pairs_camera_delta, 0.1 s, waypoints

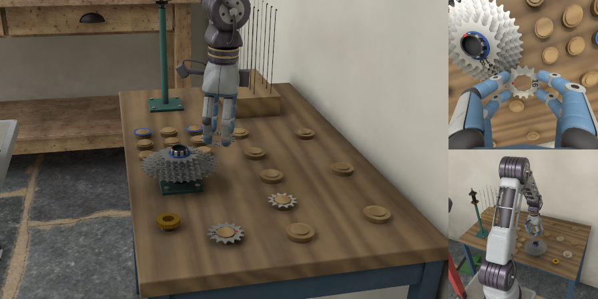R -11 -35 1100, -5 90 43, 12 -42 90, 44, tips 18 -29 146, 18 31 146, -18 30 146, -18 -31 147. Base. Camera 519, 1 -91 -42

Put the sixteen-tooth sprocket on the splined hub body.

position x=-63 y=-2 z=-62 rotation rx=-0.1 ry=+41.9 rz=+21.8 grip=-15 thumb thumb_x=+0 thumb_y=+6 thumb_z=-1 index index_x=+0 index_y=-10 index_z=-2 middle middle_x=+0 middle_y=-10 middle_z=-2 ring ring_x=+0 ring_y=+11 ring_z=-2 | base forward=+0 left=+0 turn_left=+0.0
